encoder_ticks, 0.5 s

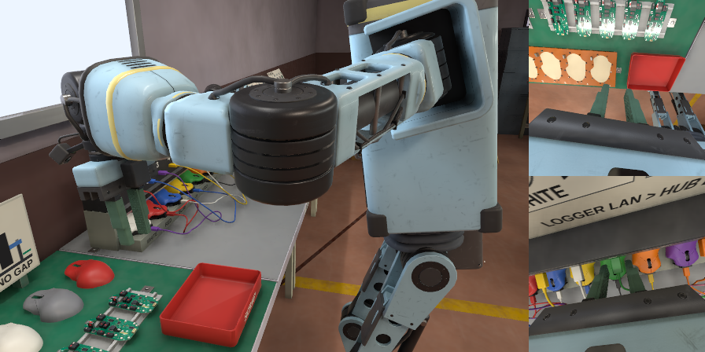R joints 60 24 -34 67 34 -81 18, 648 -293 150, 41 0 -91, 0 -100 0, 30. L joints 81 70 -69 99 87 -102 18, 406 443 247, -14 2 -99, -17 -99 0, 28. Torso joints 508. Base. Camera 80 890 526, 24 -91 -35, -97 -25 -1
2732,2320,1665,2814,2430,1132,2255,30,2966,2841,1267,3173,3036,887,2257,28,508,0,0,2048

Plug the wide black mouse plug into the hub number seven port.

2686,2392,1715,2943,2418,1049,2366,30,2966,2841,1267,3173,3036,886,2258,28,508,0,0,2048
